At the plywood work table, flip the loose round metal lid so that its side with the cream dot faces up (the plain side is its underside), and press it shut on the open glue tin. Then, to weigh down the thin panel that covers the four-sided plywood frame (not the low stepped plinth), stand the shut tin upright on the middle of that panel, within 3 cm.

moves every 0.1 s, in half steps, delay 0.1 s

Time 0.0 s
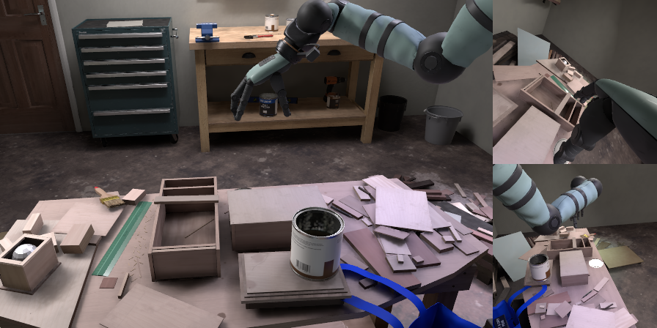C528 R510587474500600500401500488096t515488623i526605624m505606625r484606622l460602603e597550452

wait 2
Rr501490501l500498501
Rr504458494l505476507
Rr505437467l511447495
Rr503450447l512440467
Rr501479458l507463454
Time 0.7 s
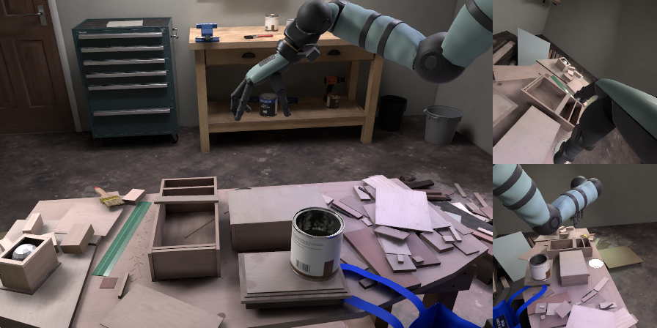C528 R510587474500600500401500488096t515488623i526605624m505606625r489549602l469559605e597550452

Rr500497480l501491467
Rr500499493l499502485
Rr500500495l500501494
Rl500500496 B500497502
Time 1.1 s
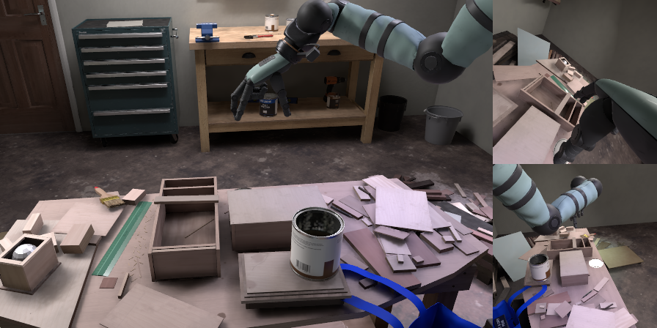C528 R510587474500600500401500488096t515488623i526605624m505606625r489539568l473538561e597550452

B499491508
B499481516
B499472525
B499463532
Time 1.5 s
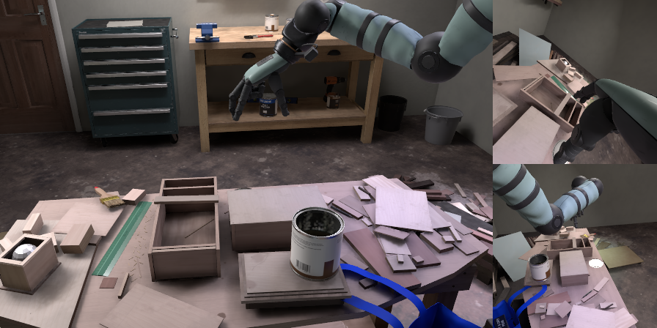C528 R507587476500600500401500484096t515488623i526605624m505606625r489540566l473538559e595550458

B498455539
B498448544
B499443549
B499438553
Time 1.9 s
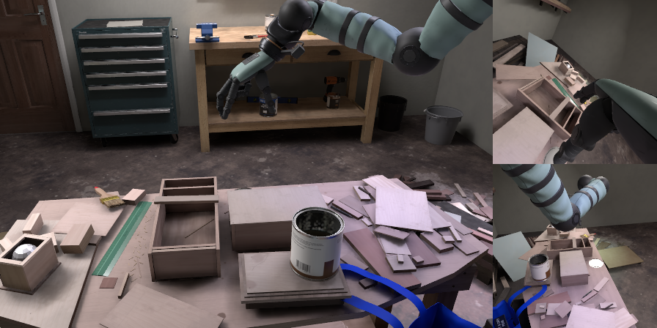C528 R499587480500600500404500473096t515488623i526605624m505606625r489540566l473538559e587550474

B499435557
B499433558
B499432559
B499433558
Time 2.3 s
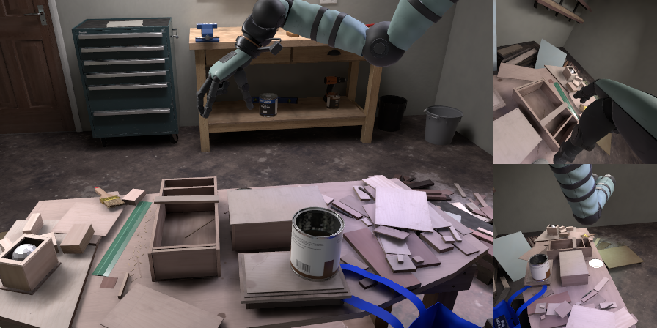C528 R486587484500600500410500456096t515488623i526605624m505606625r489540566l473538559e573550494

B499435556
B499438553
B499442550
B499449545
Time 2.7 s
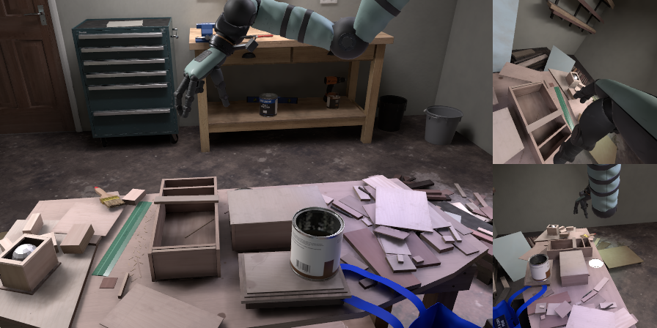C528 R472587486500600500419500442096t515488623i526605624m505606625r489540566l473538559e557550510

B499456539
B498463532
B498471525
B499481517
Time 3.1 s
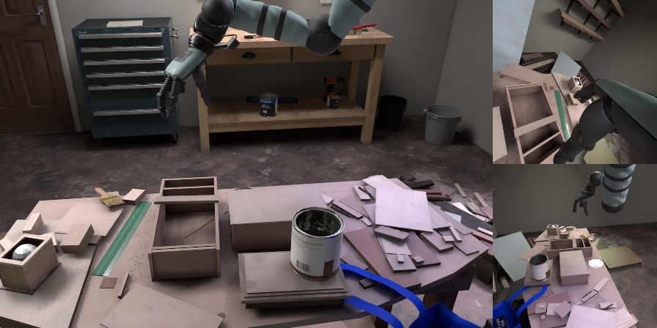C528 R463587486500600500426500432096t515488623i526605624m505606625r489540566l473538559e546550518

B500490509
B498496504
B494494507
B488487516
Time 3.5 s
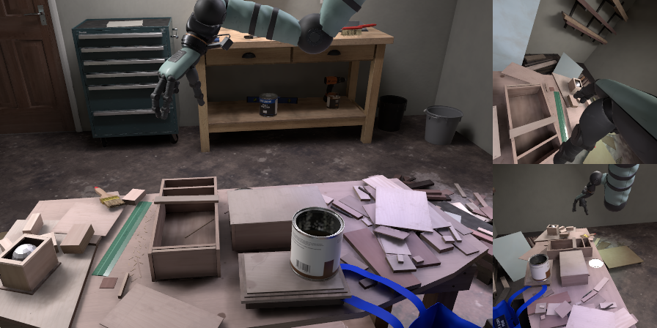C528 R462587485500600500428500430096t515488623i526605624m505606625r489540566l473538559e544550520

B482478525
B476471533
B472465541
B468460547
